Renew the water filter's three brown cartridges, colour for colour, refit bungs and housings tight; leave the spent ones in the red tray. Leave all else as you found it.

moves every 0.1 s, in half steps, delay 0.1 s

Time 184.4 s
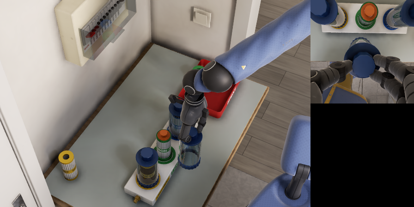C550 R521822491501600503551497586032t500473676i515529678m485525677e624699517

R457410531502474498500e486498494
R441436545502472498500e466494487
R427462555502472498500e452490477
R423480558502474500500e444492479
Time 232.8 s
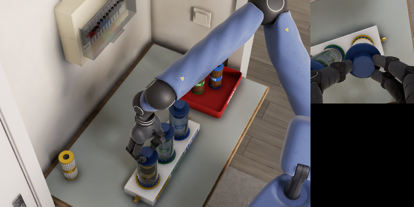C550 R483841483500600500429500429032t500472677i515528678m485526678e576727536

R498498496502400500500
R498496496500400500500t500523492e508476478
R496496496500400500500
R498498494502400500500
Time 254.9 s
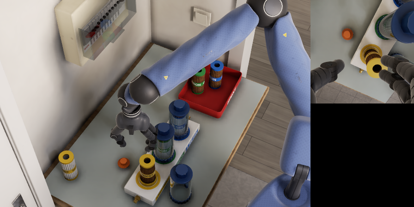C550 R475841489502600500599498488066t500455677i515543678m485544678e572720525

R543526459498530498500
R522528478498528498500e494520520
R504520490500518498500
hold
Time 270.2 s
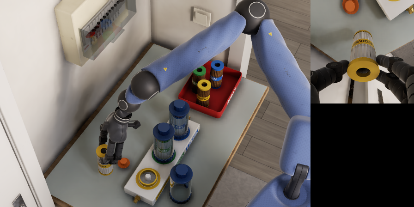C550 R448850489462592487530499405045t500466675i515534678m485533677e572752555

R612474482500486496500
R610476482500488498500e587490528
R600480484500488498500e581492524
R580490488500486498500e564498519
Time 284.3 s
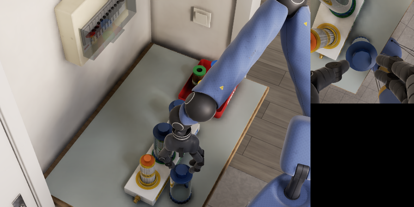C550 R513845471504600500600496491047t500465676i515534678m485535677e590723539

R496538498
R494540498
R498528498
R500514496
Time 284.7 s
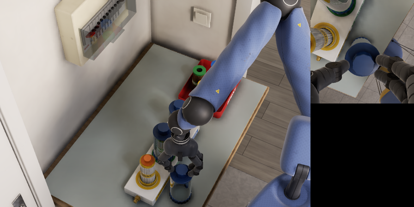C550 R512851471504600499600496491047t500465676i515534678m485535677e586726541

hold
hold
Rt500503500i500496500m500497500
Rt500510500i500490500m500489500
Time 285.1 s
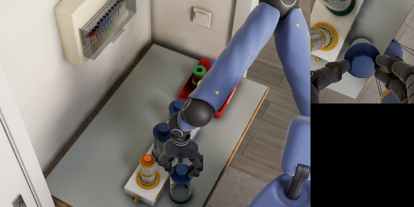C550 R513853471504600499600496491047t500465676i515534678m485535677e585727541

Rt500507499i500494499m500495500
Rt500501500i500498500m500499500
Ri500501500m500496501
Rt500512497i500490498m500491498
Rt500524492i500481494m500482495
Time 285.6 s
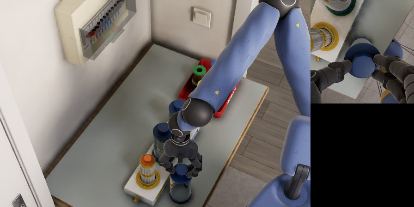C550 R513853471504600499600496491038t500469676i515530678m485529678e585727541

Rt500528490i500478493m500481493
R500494498t500521492i500482494m500485495
R500476498500496500500e516484492
R500452496502488500500t500520493
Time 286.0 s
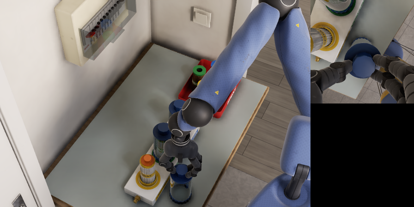C550 R513853471504600499600496491032t500472676i515529678m485526678e585727541

R498424496502478500500i500482495
R496404496500472500500
R494392500500468500500t500524491i500479493m500482494e555452465
R490390502500468498500t500526489i500477492m500480493e551448455
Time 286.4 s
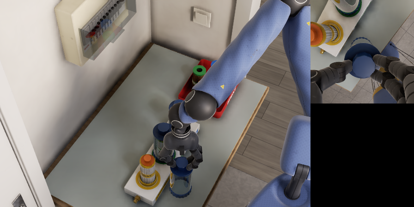C550 R512839471504600500600496505032t500472676i515529678m485526678e593719536

R484392502500468498500t500527489i500476492e543448451
R476394504500468498500e535452447
R464400509502468500500
R450410515502468500500
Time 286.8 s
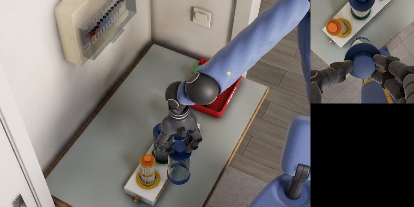C550 R509816473504600501596496528032t500473676i515528678m485526678e602708526

R430432523502468500500
R415458530502468500500
R411482530502466500500
R419496528502466500500e449492459
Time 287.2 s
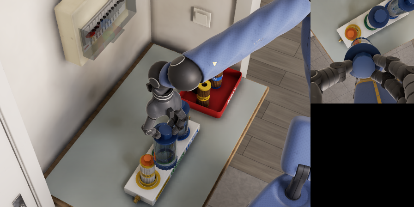C550 R496802478504600502587496550032t500473676i515528678m485526678e599702514

R448510517502468500500e465498475
R476520504502470502500e484502494
R496516500500480502500e496504504
R500506498
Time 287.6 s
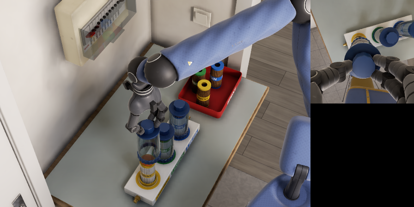C550 R484803483504600503573495569032t500473676i515528678m485526678e591701508

hold
hold
R492520492
R486546490
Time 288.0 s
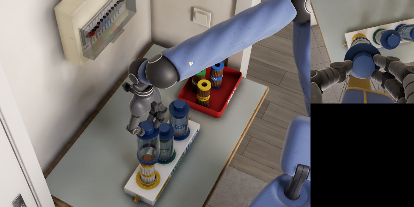C550 R484804483503600502570496571032t500473676i515528678m485526678e591701508

R488574492
R494588496
R500594496
R500592496t500526490i500477492
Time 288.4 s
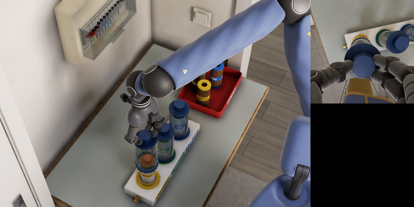C550 R482818482503600503570496571032t500473676i515528678m485526678e584707514

R500580496e469534531
R500562496
R500532496
R500510496
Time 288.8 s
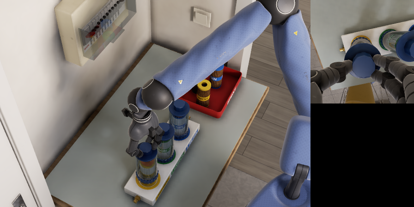C550 R482836482503600503570496571032t500473676i515528678m485526678e578714521

R500498498
hold
hold
hold
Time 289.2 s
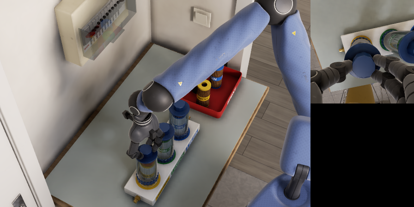C550 R482837482503600503570496571032t500473676i515528678m485526678e577715522

R500506498
R502514498
R502516498
R500510498
R500504496
